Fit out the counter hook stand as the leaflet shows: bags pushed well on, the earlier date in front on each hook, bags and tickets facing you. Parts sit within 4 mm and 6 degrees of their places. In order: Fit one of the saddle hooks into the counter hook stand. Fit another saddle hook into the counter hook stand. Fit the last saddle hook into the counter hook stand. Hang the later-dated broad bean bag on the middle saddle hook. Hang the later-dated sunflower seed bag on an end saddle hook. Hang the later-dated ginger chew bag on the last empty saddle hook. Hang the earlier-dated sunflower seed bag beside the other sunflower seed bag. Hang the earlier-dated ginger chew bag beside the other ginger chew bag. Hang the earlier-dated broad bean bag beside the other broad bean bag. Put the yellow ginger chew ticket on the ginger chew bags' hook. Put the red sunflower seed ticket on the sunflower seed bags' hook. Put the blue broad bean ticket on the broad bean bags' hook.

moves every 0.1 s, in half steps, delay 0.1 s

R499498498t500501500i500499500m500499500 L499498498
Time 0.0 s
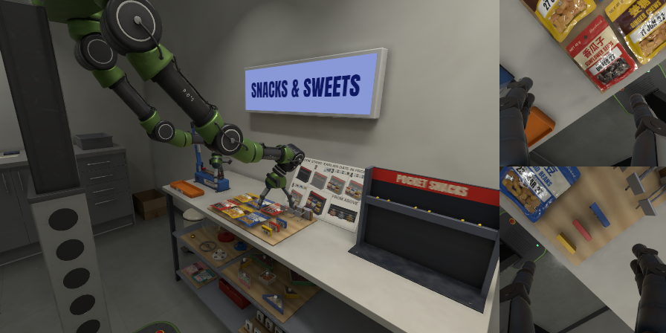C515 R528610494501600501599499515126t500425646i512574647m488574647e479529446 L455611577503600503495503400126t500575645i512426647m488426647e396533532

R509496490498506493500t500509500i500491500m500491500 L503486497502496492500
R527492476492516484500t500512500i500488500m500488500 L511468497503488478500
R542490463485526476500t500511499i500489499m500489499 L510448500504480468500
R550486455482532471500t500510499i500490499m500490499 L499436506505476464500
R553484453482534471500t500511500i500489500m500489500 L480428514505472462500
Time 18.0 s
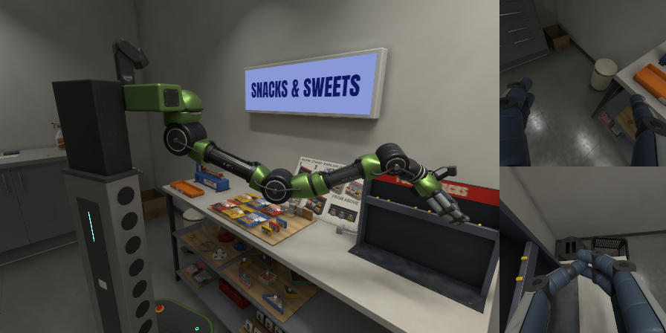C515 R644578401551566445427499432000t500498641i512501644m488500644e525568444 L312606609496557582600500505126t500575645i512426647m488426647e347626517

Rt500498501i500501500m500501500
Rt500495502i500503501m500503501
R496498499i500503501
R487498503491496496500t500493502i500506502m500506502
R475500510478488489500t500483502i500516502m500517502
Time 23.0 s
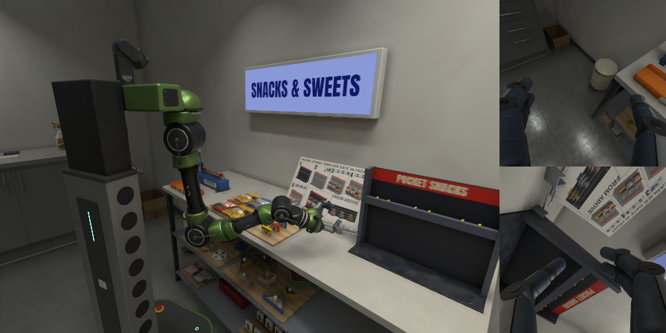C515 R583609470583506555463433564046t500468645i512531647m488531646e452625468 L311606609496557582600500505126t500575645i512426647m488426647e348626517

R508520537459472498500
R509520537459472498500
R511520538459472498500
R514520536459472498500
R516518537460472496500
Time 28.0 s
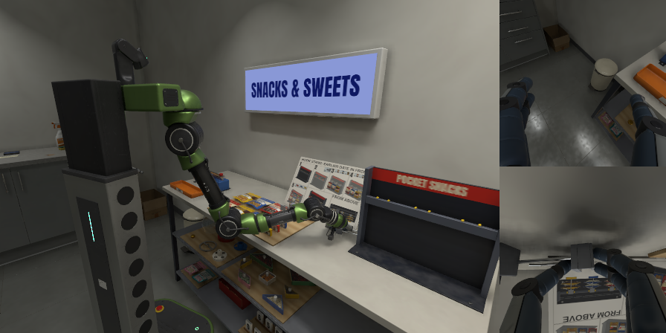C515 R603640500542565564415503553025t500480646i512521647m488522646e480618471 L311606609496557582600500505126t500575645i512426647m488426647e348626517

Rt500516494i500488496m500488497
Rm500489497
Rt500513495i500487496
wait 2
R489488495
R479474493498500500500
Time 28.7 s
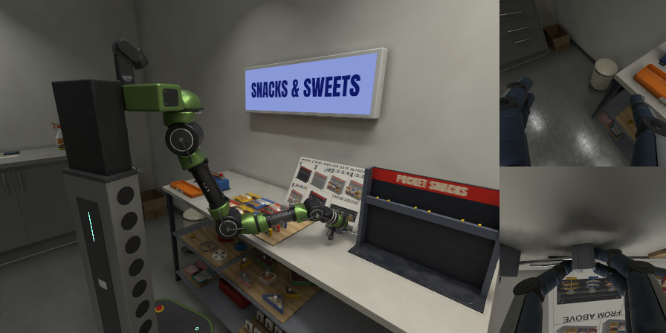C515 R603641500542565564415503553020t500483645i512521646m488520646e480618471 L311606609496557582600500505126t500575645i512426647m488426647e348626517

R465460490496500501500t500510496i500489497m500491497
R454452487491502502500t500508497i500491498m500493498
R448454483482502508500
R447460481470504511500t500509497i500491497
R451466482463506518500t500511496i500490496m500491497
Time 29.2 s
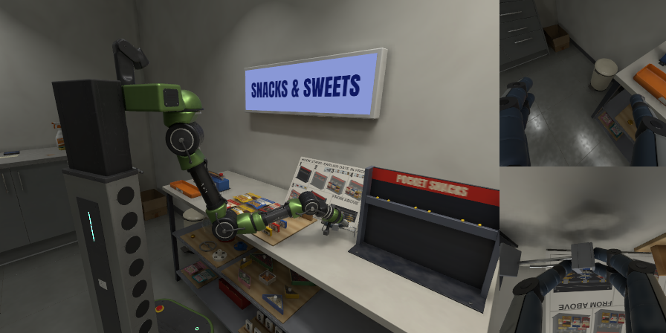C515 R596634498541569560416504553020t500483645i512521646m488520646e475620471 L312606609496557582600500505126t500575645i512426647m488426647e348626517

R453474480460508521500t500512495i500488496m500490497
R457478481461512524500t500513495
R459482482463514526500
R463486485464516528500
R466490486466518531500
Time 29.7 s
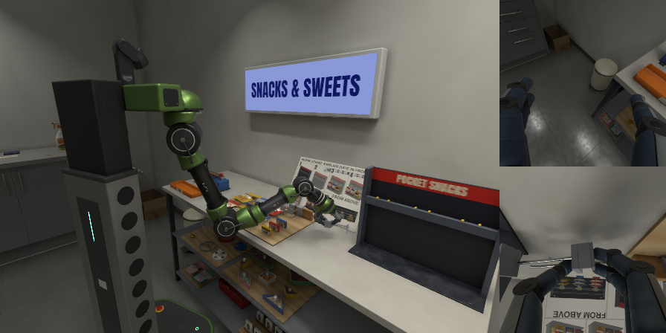C515 R587630494533587537418507557020t500483645i512520646m488520646e477619474 L312606609496557582600500505126t500575645i512426647m488426647e348626517

R470494489468518531500
R471498491470520532500
R475502492471520534500
R477504492473522535500
R481506493473522535500
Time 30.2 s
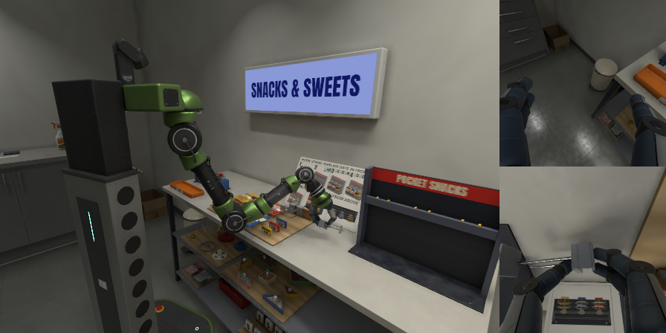C515 R581629491516598513425503566020t500483645i512520646m488520646e484616479 L312606609496557582600500505126t500575645i512426647m488426647e348626517

R483508494475522535500
R487508495475520537500
R488506497476516538500t500511496i500489497m500491497
R492506498476514539500t500510497i500490497m500492497
R494504499478512540500t500508498i500492498m500493498
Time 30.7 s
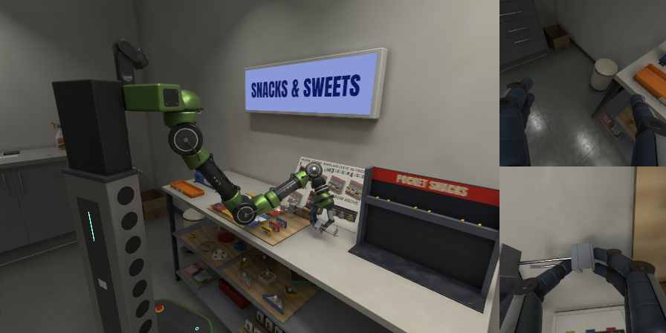C515 R577632489491599494436499576020t500483645i512520646m488520646e494609484 L312606609496557582600500505126t500575645i512426647m488426647e348626517

R496504499477510542500
R496504499477508542500t500509497
R496506499477508542500t500510496i500491497
R496506499478508540500t500509497i500492498
R498506500480510540500
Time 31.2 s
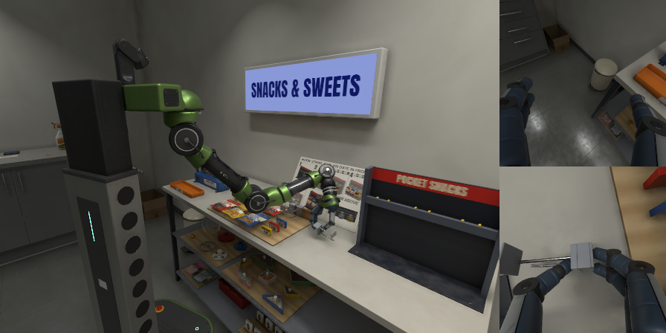C515 R576633489462590480443493582020t500482645i512520646m488519646e506598489 L312606609496557582600500505126t500575645i512426647m488426647e348626517

R496506499480508538500
R496502499485506527500t500510496i500491497m500492497
Rt500512495i500489496m500491497
Rt500510496i500491497m500492497
Rt500509497i500492498m500494498
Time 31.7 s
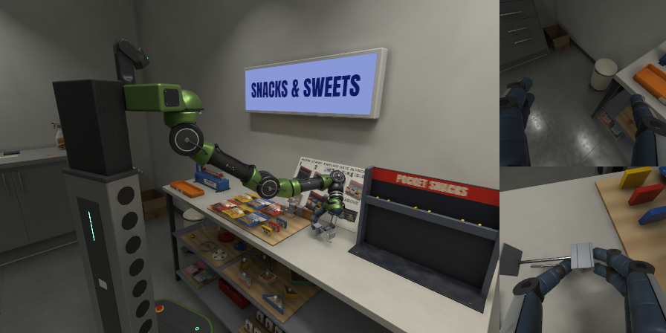C515 R575634489441576473449491585020t500482645i512520646m488519646e517585493 L312606609496557582600500505126t500575645i512426647m488426647e348626517

hold
hold
hold
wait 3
R494506499498500501500
R491514496495500503500
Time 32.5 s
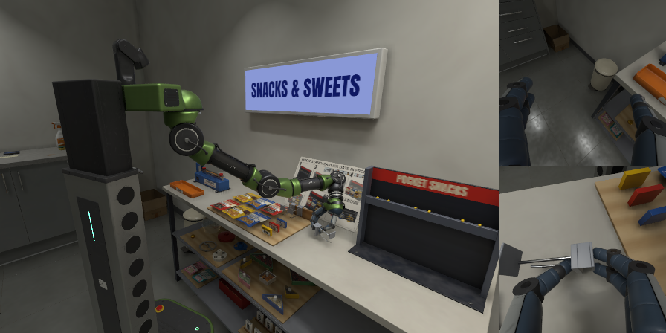C515 R575634489441576472449491585020t500482645i512520646m488520646e517585493 L312606609496557582600500505126t500575645i512426647m488426647e348626517

R489520495493500502500
R491522496493500502500
R493516496
hold
R496500499
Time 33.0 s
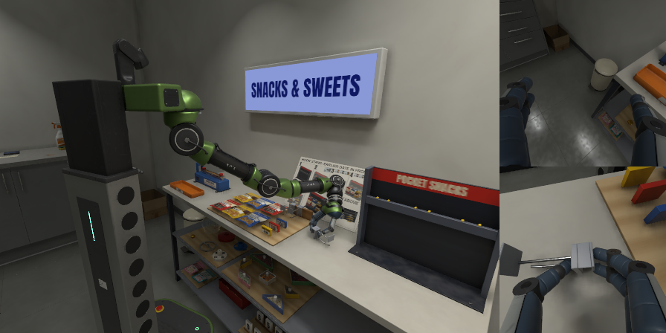C515 R574638488439573470449493586020t500482645i512520646m488520646e517584494 L312606609496557582600500505126t500575645i512426647m488426647e348626517

hold
hold
Rt500504499i500496499m500497499
Rt500499500i500499500m500499500
Rt500499500i500502500m500501500
Rt500498500i500503500m500503500
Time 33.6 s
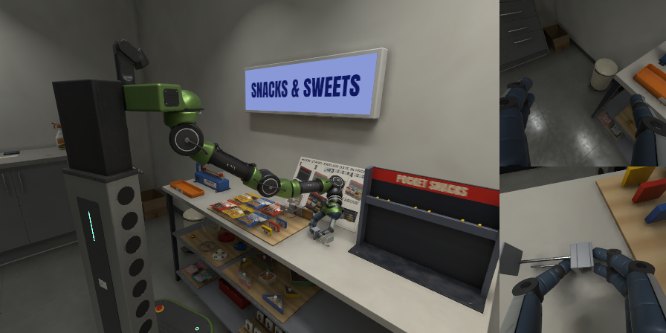C515 R574638488439573469449493586023t500481645i512521647m488520646e517584494 L312606609496557582600500505126t500575645i512426647m488426647e348626517

Rt500497500i500504500m500504500
Rt500493500i500506500m500506500
Rt500493500i500503500m500505500
Ri500502500m500503501
hold
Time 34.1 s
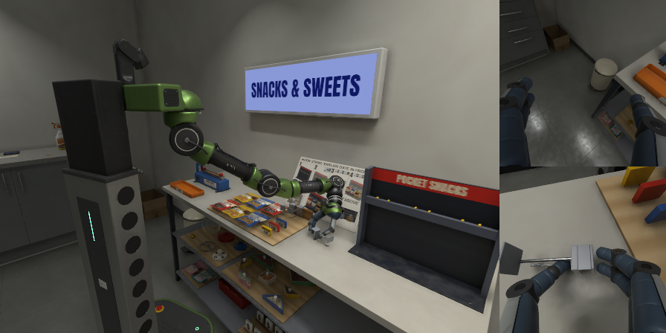C515 R574638488439573469449493586035t500474645i512527647m488526646e517584494 L312606609496557582600500505126t500575645i512426647m488426647e348626517

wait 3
R507478504
R518462509500500498500
R523458514504506491500
R523470514510512484500
R525488514514520475500
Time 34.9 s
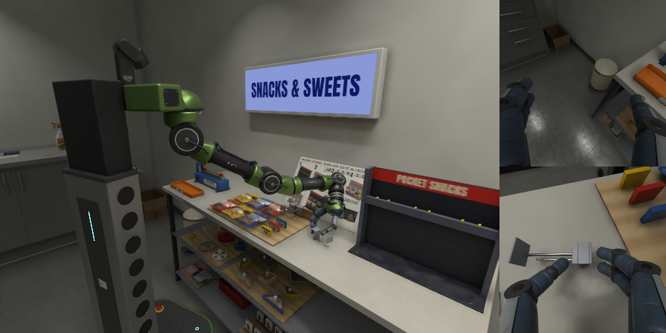C515 R576634489440574470450494586037t500472645i512527647m488527647e519581495 L312606609496557582600500505126t500575645i512426647m488426647e348626517

R527502515518524469500
R529510515519526465500
R529510515519528465500
R531508518521530466500
R531504518520530468500
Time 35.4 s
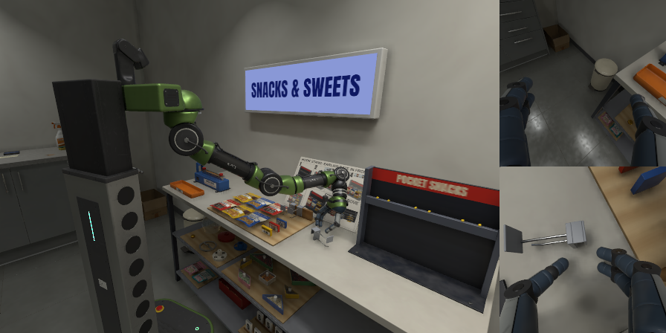C515 R582635493453588488463492592038t500472645i512527647m488527647e519582492 L312606609496557582600500505126t500575645i512426647m488426647e348626517

R533502518522530468500
R531500516522530468500
R531498516524532471500
R529494515524532471500
R529492515523532473500
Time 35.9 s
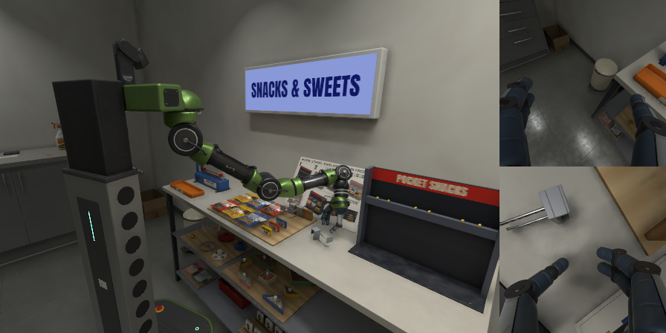C515 R590636497474596510481484597038t500472645i512527647m488527647e517586488 L312606609496557582600500505126t500575645i512426647m488426647e348626517

R528492513525532473500
R528490513527532476500
R526488512527534476500
R522486511528534478500
R520484509528534478500
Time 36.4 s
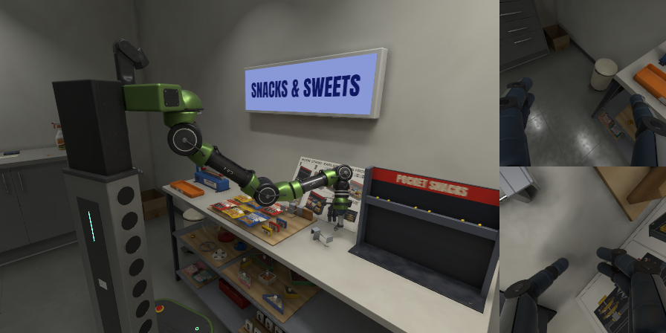C515 R597635501497595531499469595038t500472645i512527647m488527647e515590484 L312606609496557582600500505126t500575645i512426647m488426647e348626517

R517484508529534482500
R515482506530534485500
R513482505532534485500
R511482505532536487500
R508480502531536489500
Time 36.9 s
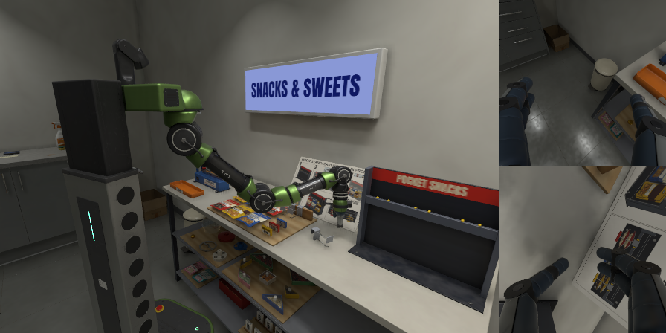C515 R601632503518586548516450585038t500472645i512527647m488527647e511596480 L312606609496557582600500505126t500575645i512426647m488426647e348626517

R504480499533536492500
R501480496534534494500
R498482493534534496500
R496482491533534498500
R494482490535534500500
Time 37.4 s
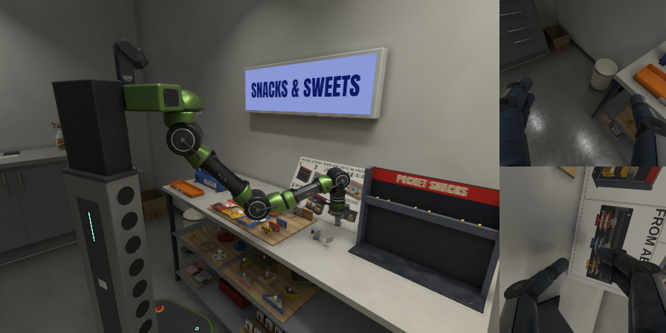C515 R603628504537572559532431565038t500472645i512527647m488527647e506601475 L312606609496557582600500505126t500575645i512426647m488426647e348626517

R493484488534534502500
R489484485534534504500
R488486483534534506500
R486484480535534508500
R484486480535532510500
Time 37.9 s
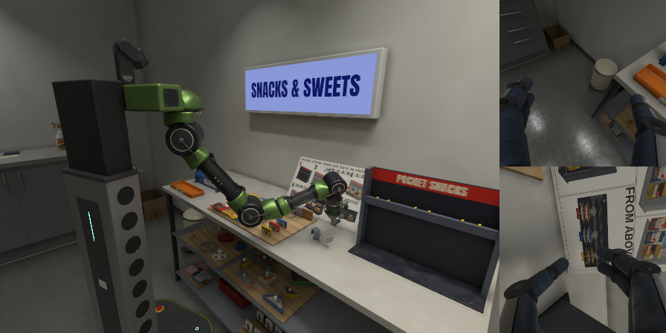C515 R602625501551558563546419537038t500472645i512527647m488527647e500606471 L312606609496557582600500505126t500575645i512426647m488426647e348626517

R485488476534532512500
R484490473534532514500
R482490471531534516500
R480492471531532518500
R479492468531532518500
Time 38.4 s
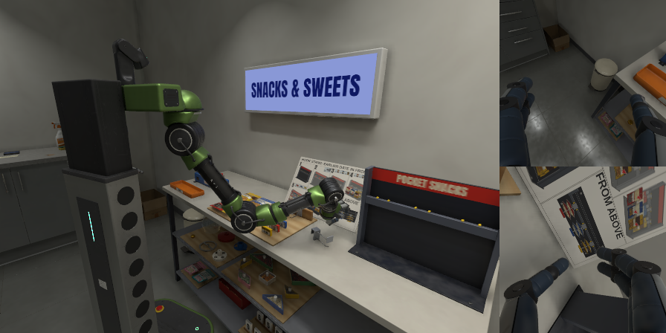C515 R600622497561548563558419505038t500472645i512527647m488527647e495610467 L312606609496557582600500505126t500575645i512426647m488426647e348626517

R479494466530532520500
R478496464530532522500
R478496462530530522500
R478498462529530524500
R478498462529530526500
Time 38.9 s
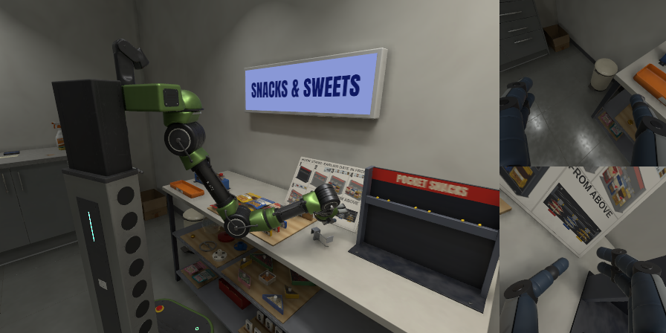C515 R597622490568545558566429477038t500472645i512527647m488527647e489613464 L312606609496557582600500505126t500575645i512426647m488426647e348626517

R476500461527530525500
R475502461526530527500
R473502458526530529500
R473502458526528529500
R471504460526528529500
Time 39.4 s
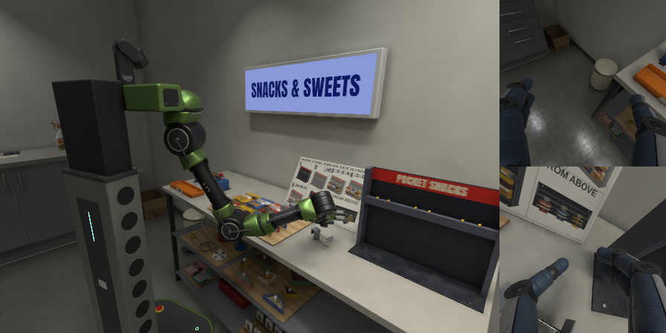C515 R592622482572548551570451448038t500472645i512527647m488527647e485615461 L312606609496557582600500505126t500575645i512426647m488426647e348626517

R470504462525528531500
R468504461523528530500
R466506463523526530500
R464506462523526532500
R461506464525526533500
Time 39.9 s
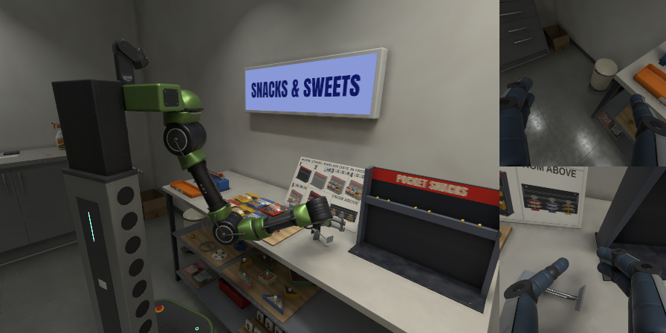C515 R586623473570555545565477428038t500472645i512527647m488527647e480617458 L312606609496557582600500505126t500575645i512426647m488426647e348626517

R461504466525526533500
R459504467524526535500
R460504470521524532500
R470502478515516524500
hold
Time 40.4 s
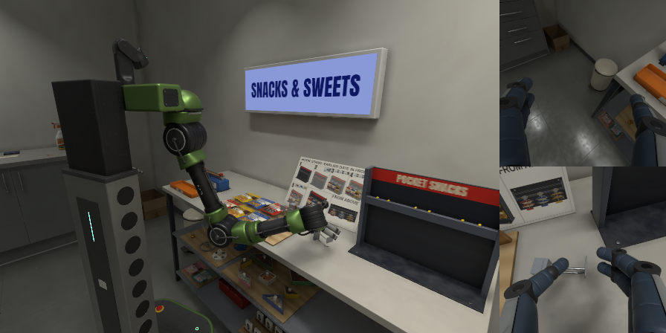C515 R578625466564564543552505415038t500472645i512527647m488527647e476619457 L312606609496557582600500505126t500575645i512426647m488426647e348626517

hold
hold
hold
R506520501500506498500t500504500i500496500m500495500
R511540505500512498500t500505500i500495500m500494500
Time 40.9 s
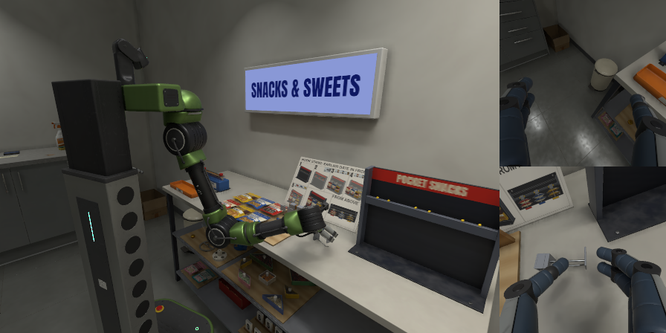C515 R576625465562566543549511413037t500472645i512527647m488527647e475619456 L312606609496557582600500505126t500575645i512426647m488426647e348626517

R520548511500512498500t500505500i500495500m500494500
R524542512t500505500i500495500m500494500
R518528511t500505500i500495500m500494500
Rt500505500i500495500m500494500
Rt500505500i500495500m500494500
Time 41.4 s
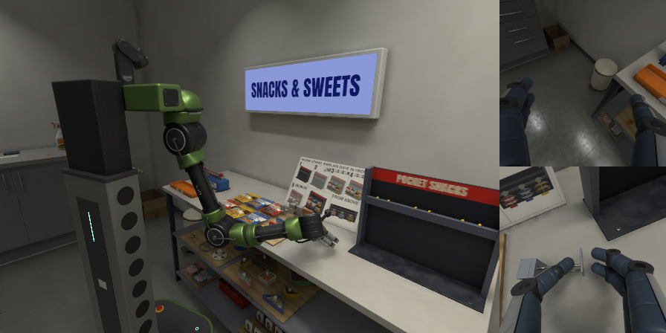C515 R580634467565565540544510411021t500480645i512519647m488518647e473620458 L312606609496557582600500505126t500575645i512426647m488426647e348626517

Rt500505500i500495500m500494500
Rt500505500i500495500m500494500
Rt500505500i500495500m500494500
Rt500505500i500495500m500494500
Rt500505500i500495500m500494499
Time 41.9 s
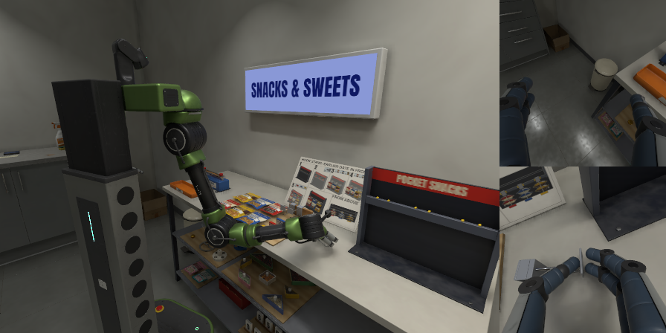C515 R580634467565565539544510411005t500488645i512512647m488509647e473620458 L312606609496557582600500505126t500575645i512426647m488426647e348626517

Rt500505500i500495500
Rt500499500i500495500m500499499
Rt500506497i500496498m500494498
Rt500517491i500488494m500486494
Rt500526484i500482490m500479489
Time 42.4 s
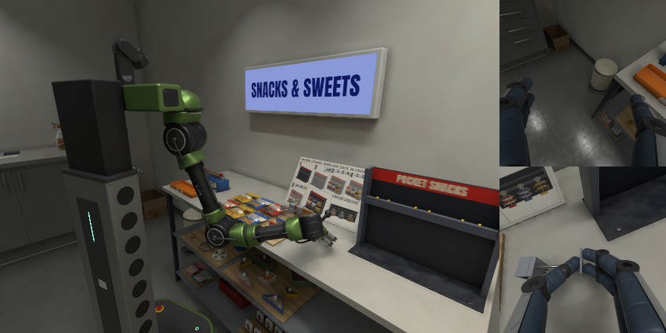C515 R580634467565565539544510411000t500490645i512507647m488506647e473620458 L312606609496557582600500505126t500575645i512426647m488426647e348626517

Rt500528483i500481489m500477487
hold
Rt500525484
hold
hold
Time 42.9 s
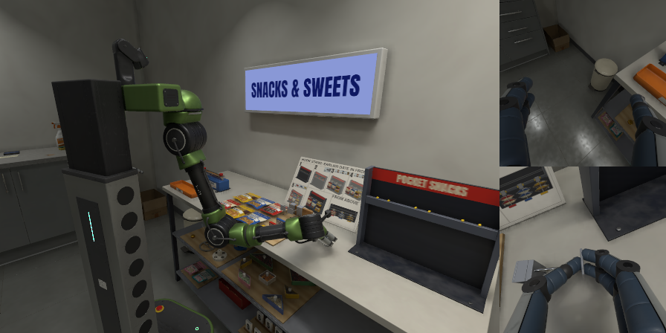C515 R580634467565565539544510411000t500492644i512506646m488506647e473620458 L312606609496557582600500505126t500575645i512426647m488426647e348626517

R498474500
R498450500
R499428498
R499418498
R498410500
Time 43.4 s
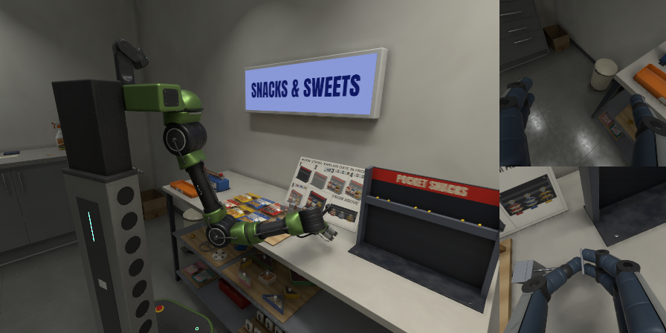C515 R581626467565565539544510411000t500492644i512506646m488506647e475619458 L312606609496557582600500505126t500575645i512426647m488426647e348626517

R498408500500502500500
R496416499500510500500
R496428499500518500500
R495444497498530500500
R495458497498538501500
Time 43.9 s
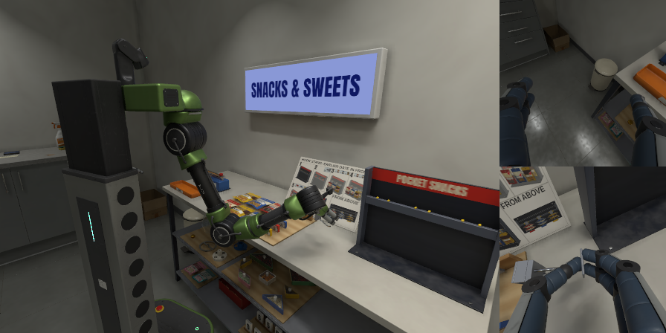C515 R580610467567565535538510408000t500492644i512506646m488506647e479617456 L312606609496557582600500505126t500575645i512426647m488426647e348626517

R493468494496544501500
R493472494496548499500
R493474494496550499500
R493474494496550499500
R495472495496550499500
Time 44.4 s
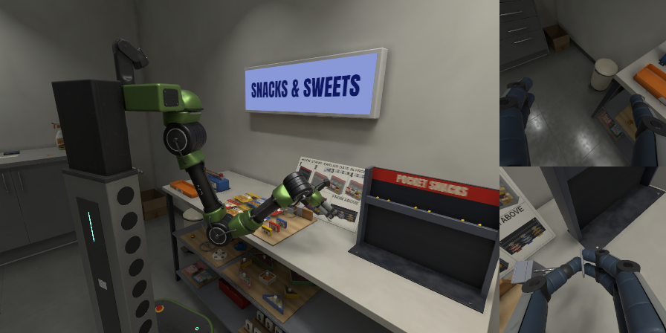C515 R580604465574567510507507400000t500493644i512506646m488506647e474620460 L312606609495557582600500505126t500575645i512426647m488426647e348626517

R495474495496550499500t500525485m500476486
R495474495498550500500
R495474495498550500500
R495474495496550499500
R495474495496548501500
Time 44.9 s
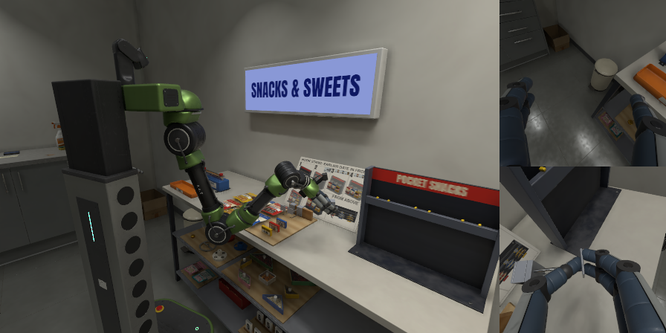C515 R579599463572567482472505404000t500492644i512506646m488506647e472621465 L312606609496557582600500505126t500575645i512426647m488426647e348626517

R497474495496548501500
R498472493496548499500
R505474489496546499500
R511474480496542499500
R525474467498536501500
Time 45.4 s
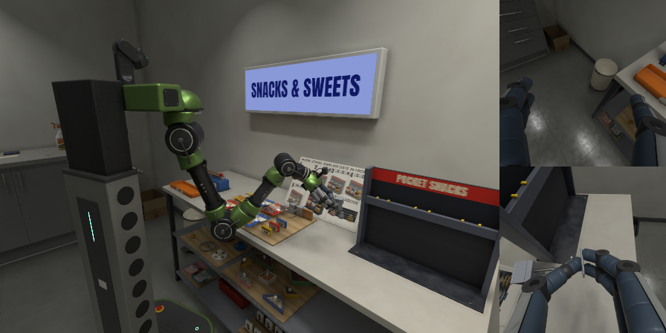C515 R579594461561566457441502419000t500493644i512506646m488506647e475620470 L312606609496557582600500505126t500575645i512426647m488426647e348626517

R538474454498530500500
R556474439498522500500
R569474426498516500500
R581472413
R589472404
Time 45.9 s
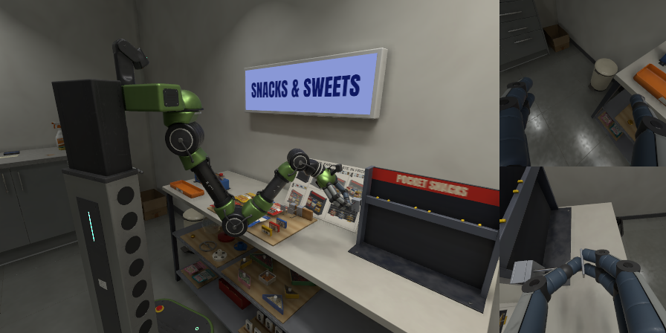C515 R589589450552566446428500431000t500493644i512506646m488506647e486615470 L312606609496557582600500505126t500575645i512426647m488426647e348626517

R592472399t500524486
R595474398
R597472396
R597472396
R597472396
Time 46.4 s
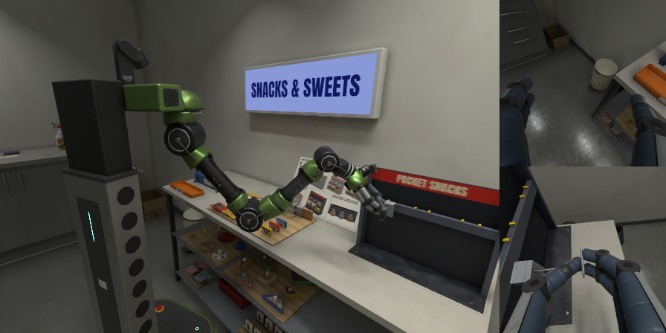C515 R610584430551566445427500432000t500492644i512506646m488506646e502604461 L312606609496557582600500505126t500575645i512426647m488426647e348626517

R597472396
R597472398
R596472402
R595476412
R597480425
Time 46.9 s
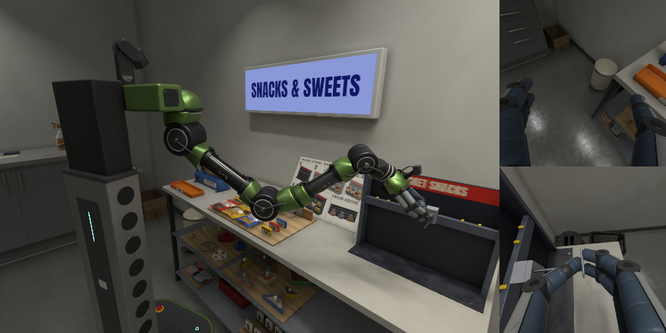C515 R630579409551566445427500432000t500492644i512506646m488506646e516587449 L312606609496557582600500505126t500575645i512426647m488426647e348626517

R598486446
R593490465m500475485
R564494483
R532494493
hold
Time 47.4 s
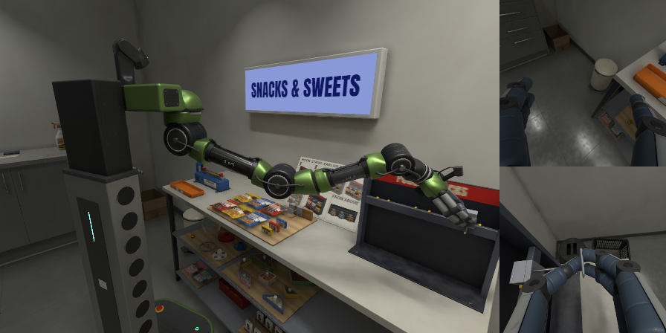C515 R648577400551566445427500432000t500492644i512506646m488506646e527564443 L312606609496557582600500505126t500575645i512426647m488426647e347626517

hold
R498498500
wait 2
R504498507500502502500
R511500513497504505500
R518500521496508509500
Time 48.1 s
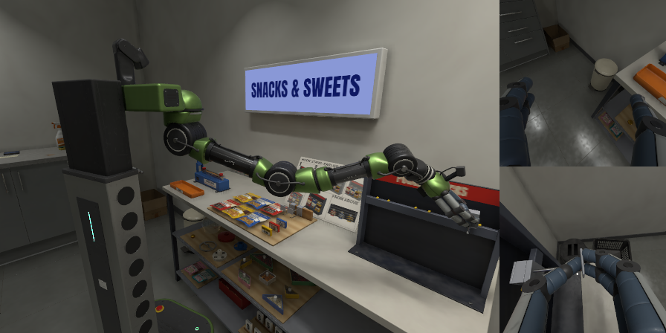C515 R649578400551566445427500432000t500492644i512506646m488506646e528562443 L312606609496557582600500505126t500575645i512426647m488426647e347626517

R517504523496508509500
R512510517496506507500
R504520509
R499528504
R498532501
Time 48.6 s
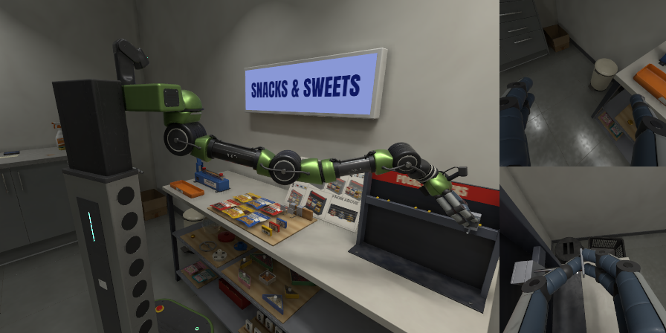C515 R653580403545567441424494435000t500493644i512506646m488506646e531553446 L312606609496557582600500505126t500575645i512426647m488426647e347626517

R498536501
R498536501
R498526501
hold
Rt500523487m500474484
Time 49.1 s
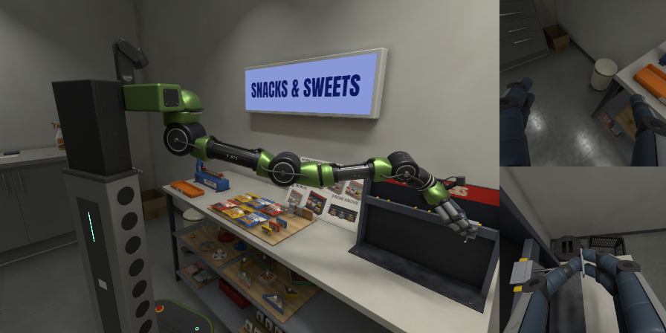C515 R653586403545567441424493435000t500493644i512507646m488506646e531555447 L312606609496557582600500505126t500575645i512426647m488426647e347626517

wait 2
Rt500512494i500490495m500486493
Rt500499500i500499500m500499500
Rt500498500i500501500m500501500
Rt500497500i500502500m500502500
R500502502t500497500i500503499m500503499
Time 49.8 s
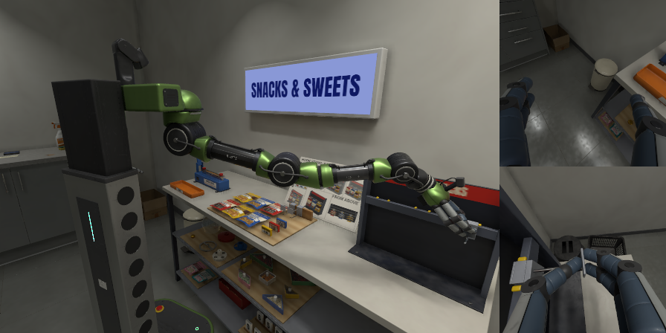C515 R652587403545567441424494435000t500491644i512508646m488507647e531555447 L312606609496557582600500505126t500575645i512426647m488426647e348626517

Rt500495500i500505499m500507499
Rt500494501i500506500m500507499
Rt500494502
Rt500497501i500502501m500502500
hold
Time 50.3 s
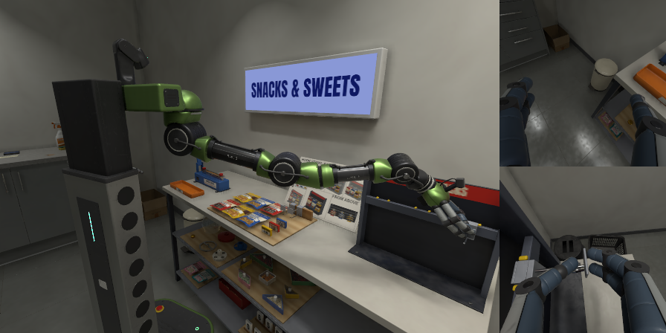C515 R653587404545567441424494435014t500484645i512515646m488516646e531555447 L312606609495557582600500505126t500575645i512426647m488426647e347626517

hold
hold
hold
R494496499
hold
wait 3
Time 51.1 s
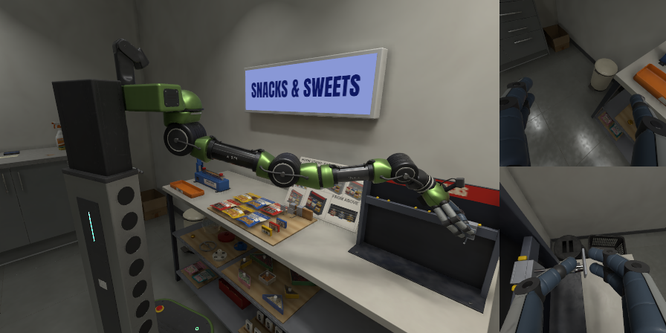C515 R653587403545567441424494435016t500483645i512516647m488516646e531556447 L312606609496557582600500505126t500575645i512426647m488426647e347626517

R484476517t500494500i500506500m500506500
R466458531
R438452528
R410462513
R390476502500500500500
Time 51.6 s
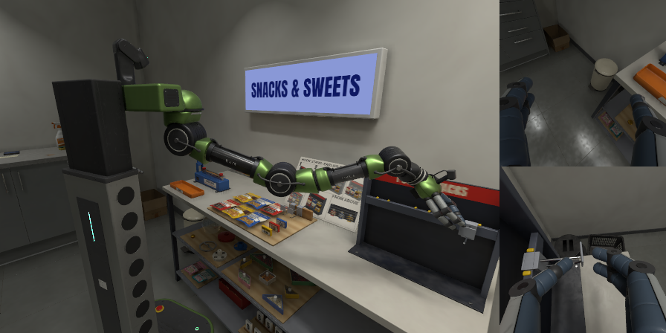C515 R647582407545567441424494435027t500478645i512521647m488522646e528564449 L312606609495558582600500505126t500575645i512426647m488426647e347626517

R379488506
R383500533500500498500
R389508566500500498500
R396512590500500498500
R399514601502498499500
